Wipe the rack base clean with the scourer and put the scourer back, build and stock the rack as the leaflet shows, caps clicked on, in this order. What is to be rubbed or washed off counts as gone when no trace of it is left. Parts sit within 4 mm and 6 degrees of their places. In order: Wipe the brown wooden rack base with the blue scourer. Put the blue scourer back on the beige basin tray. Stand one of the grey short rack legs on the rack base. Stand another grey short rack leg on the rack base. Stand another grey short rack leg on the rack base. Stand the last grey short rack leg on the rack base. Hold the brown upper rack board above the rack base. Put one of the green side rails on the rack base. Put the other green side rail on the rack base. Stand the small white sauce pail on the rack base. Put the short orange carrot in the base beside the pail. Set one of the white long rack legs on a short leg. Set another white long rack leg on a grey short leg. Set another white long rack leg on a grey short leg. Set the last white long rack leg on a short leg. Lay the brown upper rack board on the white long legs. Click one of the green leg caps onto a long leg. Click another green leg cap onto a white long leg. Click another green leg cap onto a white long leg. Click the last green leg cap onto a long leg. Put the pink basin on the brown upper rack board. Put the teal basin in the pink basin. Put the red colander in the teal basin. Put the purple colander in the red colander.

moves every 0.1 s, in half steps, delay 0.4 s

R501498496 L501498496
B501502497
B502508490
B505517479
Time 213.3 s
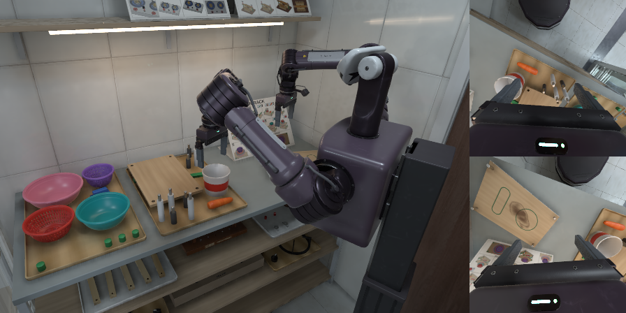C528 R558631576500600500440500420110e624553539 L484632488500600500440500420110e496553413

L497500495 B508526469
B510533459
B513540450
B515546443
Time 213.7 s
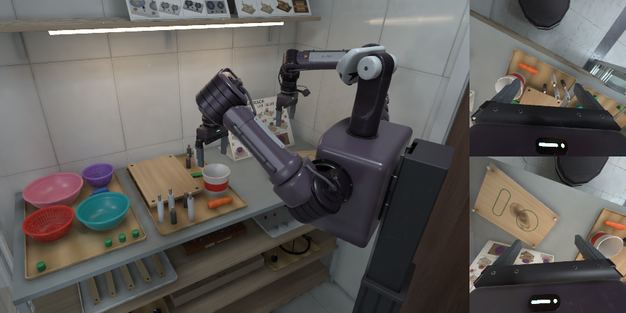C528 R561631576500600500438500422110e624553536 L484632489500600500438500422110e493553414

B517551436
L502500498 B519555430
B521558426
B522560424
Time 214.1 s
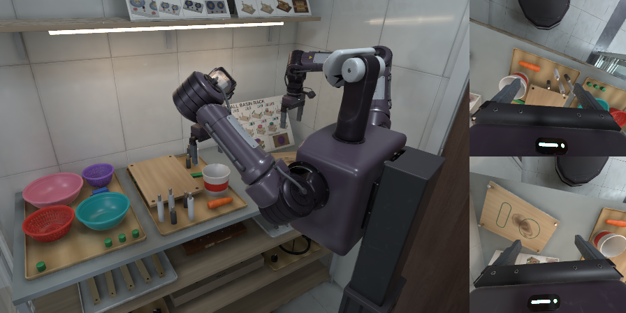C528 R567631569500600500427500432110e625553520 L478632495500600500427500432110e477553419

B522562422
B522562422
B521561423
B520558426
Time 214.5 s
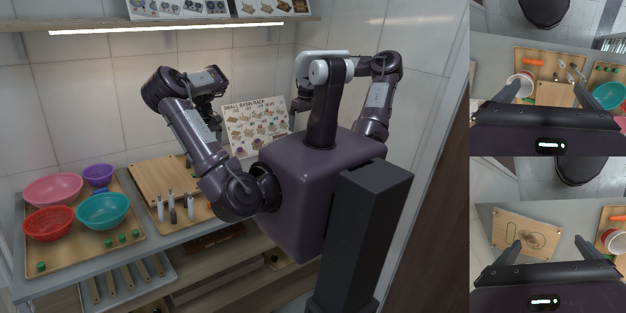C528 R577631558500600500413500450110e622553498 L474632506500600500413500450110e455553432

B519555430
B518551435
B516546442
B513540450
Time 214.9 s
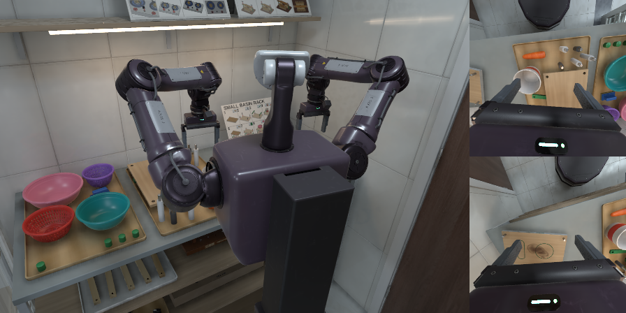C528 R584631544500600500404500472110e614553475 L471633517500600500404500472110e436553451

B510532459
B508525468
B505518478
B502509489
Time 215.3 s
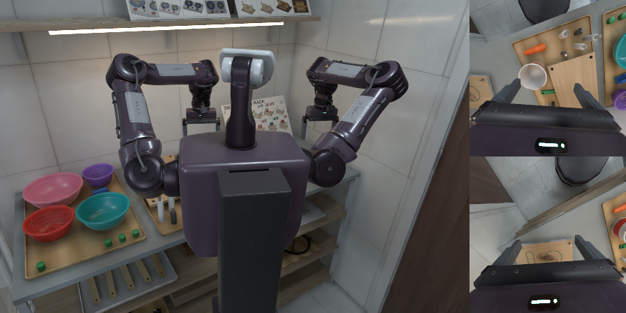C528 R586631533500600500401500489110e604553459 L471633527500600500401500490110e425553468

hold
hold
hold
hold
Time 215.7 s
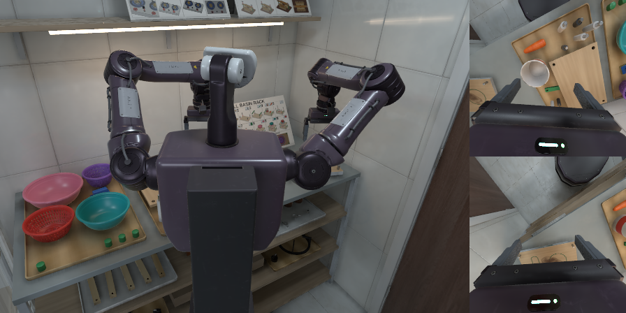C528 R587631528500600500400500497110e600553453 L471633531500600500400500497110e421553475

hold
hold
hold
hold
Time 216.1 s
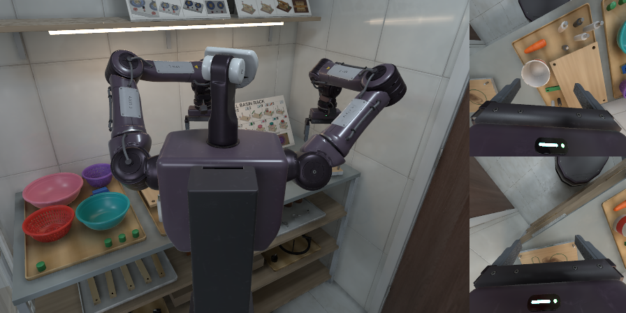C528 R588631528500600500400500497110e600553453 L472632530500600500400500497110e421553474

hold
R517512504510500500500e512506489 L469512497500506500460
R538528512520500500500e532516468 L436526496500514500460
R551538515529500500500e550536458 L412536493500520500460
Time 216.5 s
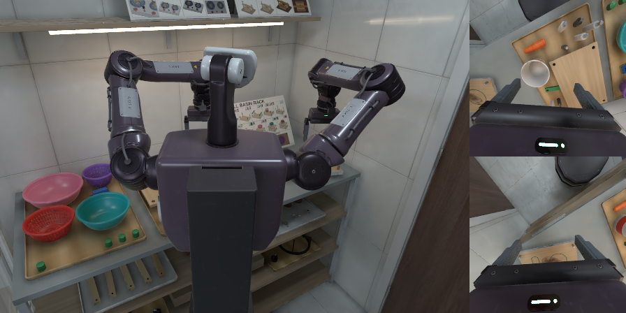C528 R588631528500600500400500496110e600553453 L472632531500600500400500497110e421553474

R557542518535500501500e561556452 L404540492500524500500
R564544521537500500500 L400542491500524500500
R564542521535500501500 L398542494500524500460
R551536515529500500500 L398544494500522500463e448518479
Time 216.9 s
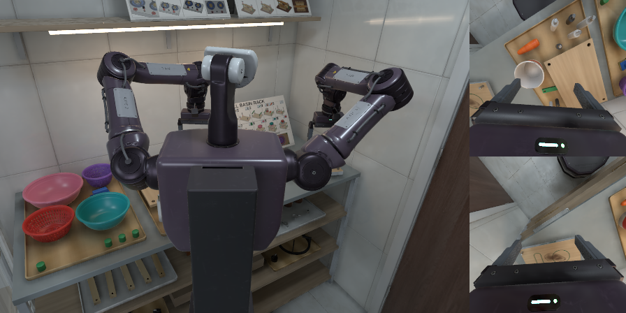C528 R595636531500599513400500497110e606557447 L460638530500600500400500506109e412554472

R535526511522500499500 L398544494500522500500e447526481
R517512504512500499500 L396544494502524500500e445536483
L396546494500524500500e451536482
L398544494500524500500e455542483
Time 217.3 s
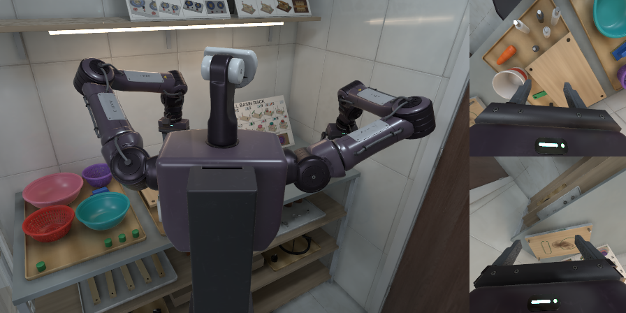C528 R608646535498593537400500496110e619573435 L439647529500600499403500524051e399558467

L398542494500524502500e453550484
R500498498 L398542494500524502500e459546482
L400542493500524500500e466542483
L400544493500524500500e468546485
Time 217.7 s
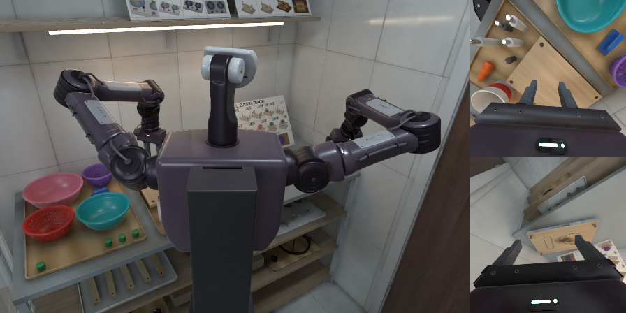C528 R610648537498591542400500496110e621578433 L416658528501600500409501542043e386567462

L398544494502524502500e472546486
L398544494502524502500e477544489
L400544493500524502500e485540495
L400544493500524500500e490536500
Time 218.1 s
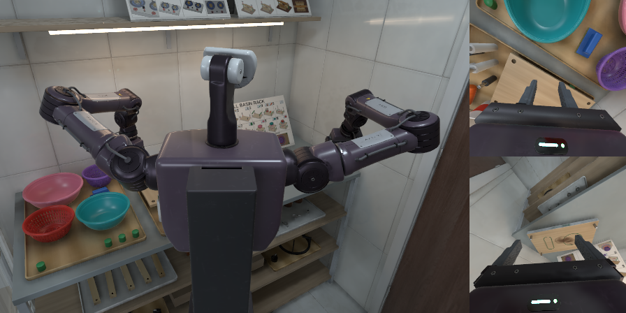C528 R611648537498591542400500496110e621578433 L394667527501600499418501558043e377577457

L407542496500522500500e495534505
L427542496500518502500e498534509
L454540496502512502500
L477524497
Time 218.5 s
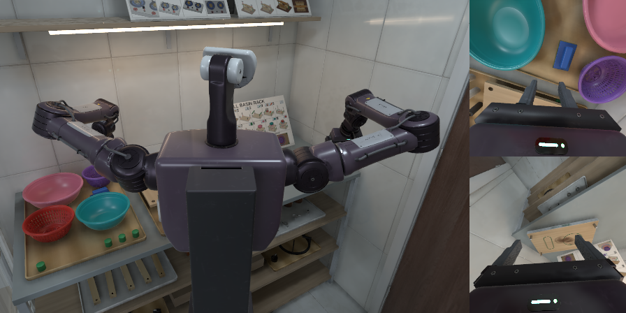C528 R610648537499591542400500496110e621578433 L372677525501600500430501572043e373586454

L493506497500502502500
hold
L502498498500500500500
hold
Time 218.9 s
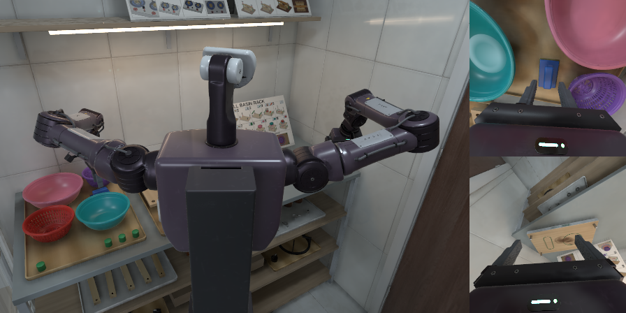C528 R610648537499591542400500496110e621578433 L360686525500600500437500578043e372592455

hold
hold
L502498498
R501498494 L503496497
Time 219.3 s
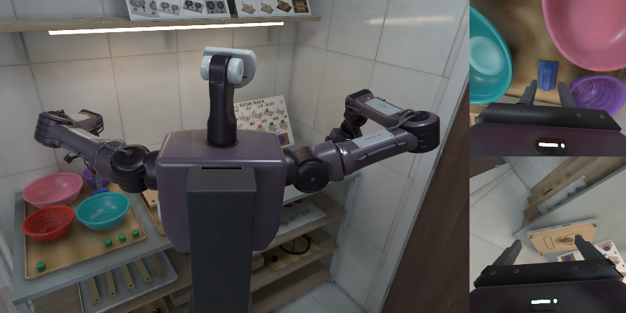C528 R610648537499591542400500496110e621578433 L360686525500600500438500578043e372592455

R502498491 L503496495
hold
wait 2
R500498498 L502518502500498500500
L503538503500496500500e506526517
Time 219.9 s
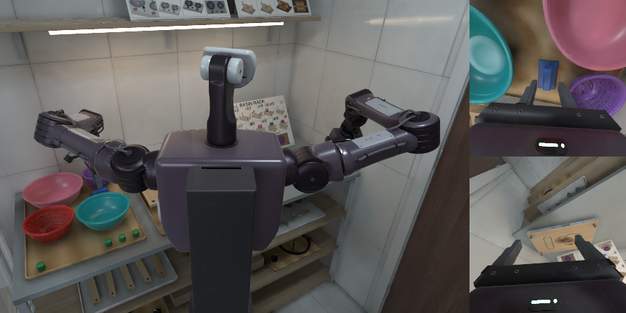C528 R611648536499591542400500496110e621578433 L360685524500600500438500578043e372592455

L502544502500496500500
L500540498
L502532498
L502524498502500500460
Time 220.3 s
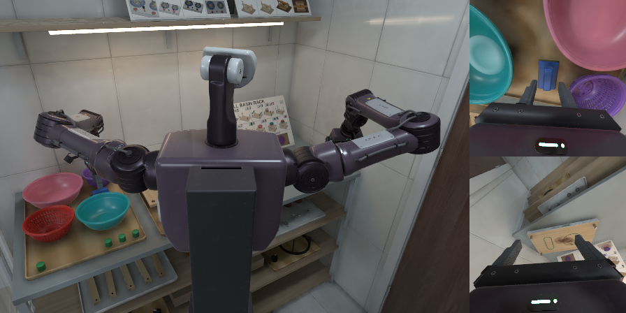C528 R611647536499591542400500496110e621578433 L361688525500600500437500577043e373594456

L500512498502500500460
L500504498500500500460
hold
L502500498500500500469
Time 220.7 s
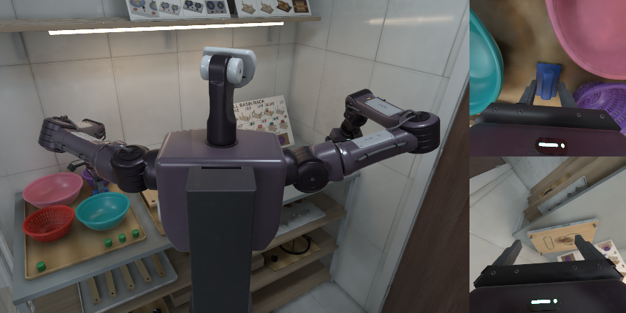C528 R610647536499591542400500496110e621578433 L361697525500600500436500577043e373598458

hold
hold
hold
hold
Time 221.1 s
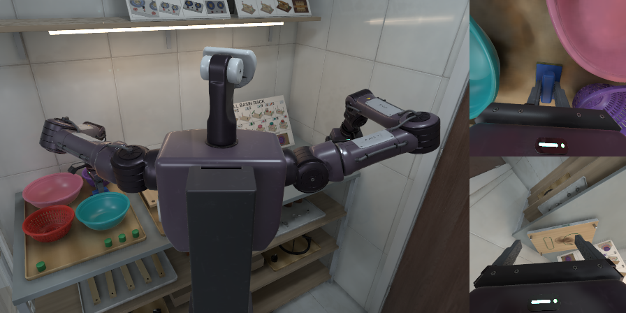C528 R610648536499591542400500496110e621578433 L361698525500600500436500577022e373598458

hold
R470498486502490500500 L500468498
R437498473502480500500 L500436498
R412498464500472500500 L499412496
R401500460500468500500 L501402494
R395498460500466500500 L502396498
R395500460498464500500 L502398500
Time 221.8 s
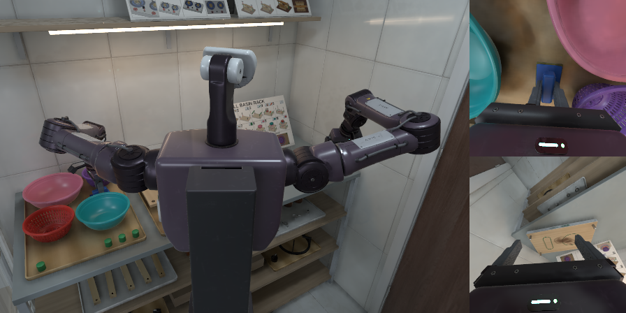C528 R606648535496590542400500491110e622580431 L361694526500600500436500577021e372596456

R397502459498464500500 L500414500e511460506
R395500460500466502500 L500438498e516452507
R397498459500466502500 L500464498e511470506
R401500458500466502500 Le508488507
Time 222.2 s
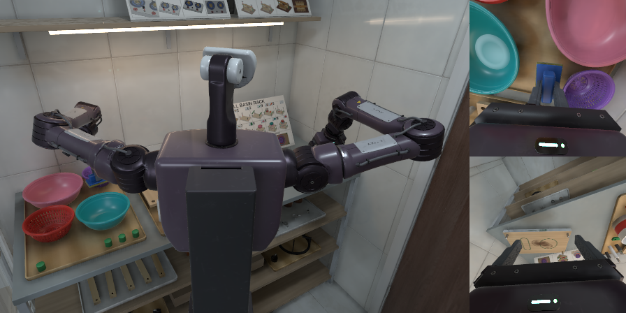C528 R584647527487591540406501467110e622581430 L361672525500600501436500577021e372589453

R415500466500472500500
R435498475498478500500
R466498485498488502500
R490498494500496502500
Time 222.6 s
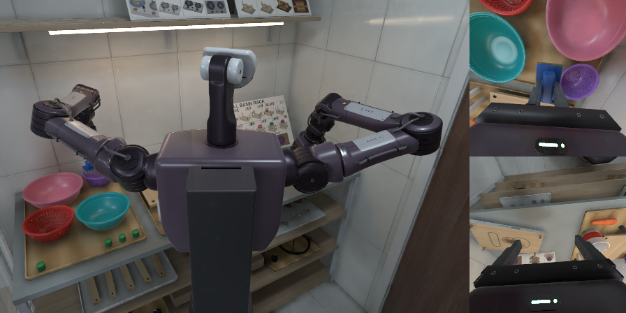C528 R561648518477591535417501444110e620575433 L361661525500600500436500577021e373583453

hold
hold
R503500497
hold
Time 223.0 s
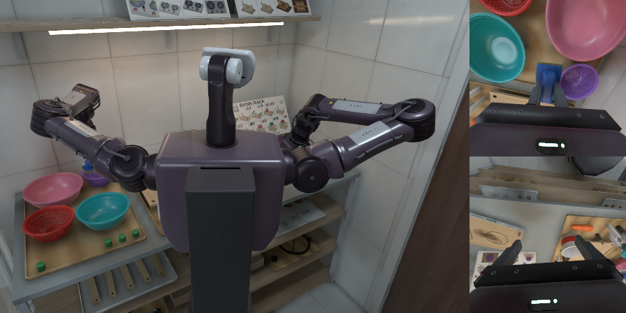C528 R549648514473591531426500433110e618571436 L360661525500600500436500577021e373582453

B501498499
B505493497
B511486494
B516478490
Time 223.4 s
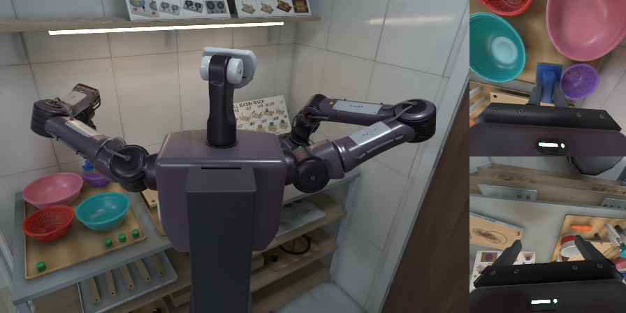C528 R549648514472591531426500433110e618571436 L360661525500600500436500577021e373582453

B521471486
B526464483
B530458480
B533454478
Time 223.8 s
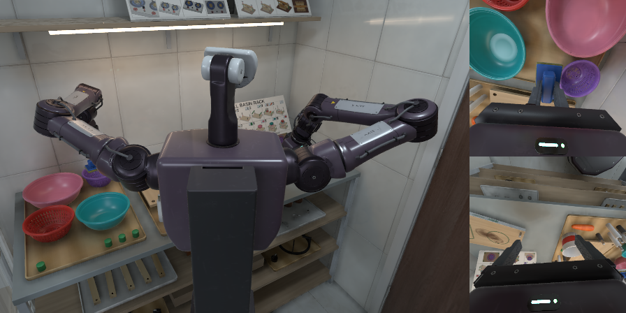C528 R554647516473591532425501434110e624571438 L365661530501600500437500577021e380582460

B536451477
B537448476
B538445475
B539444474
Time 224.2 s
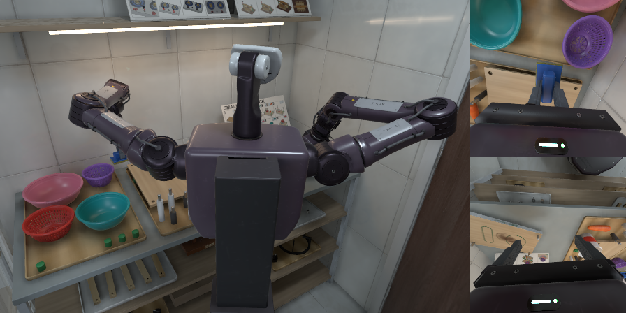C528 R577648525474591533421500439110e643572443 L390661550500600500441500581021e401582480

B539445474
B538447475
B536449476
B534453478
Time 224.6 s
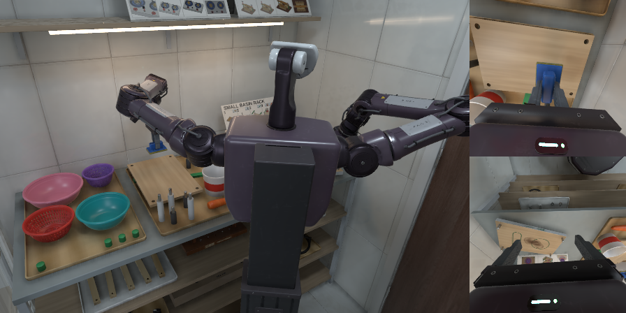C528 R609648536477591535417501445110e670571449 L424661574500600500447500585021e431582504

B531457480
B527463482
B523469485
B518476489
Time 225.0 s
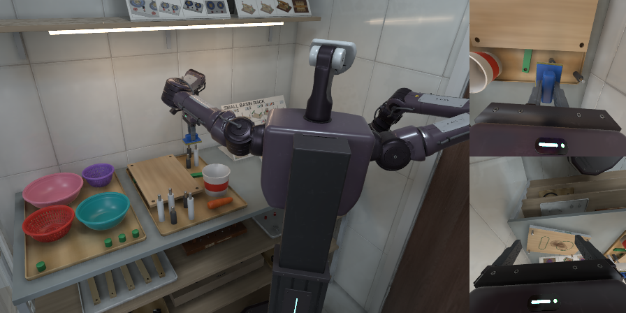C528 R642648544480591537413500451110e695572453 L460661596500600500454500589021e460582525

B513482492
B507490495
hold
hold
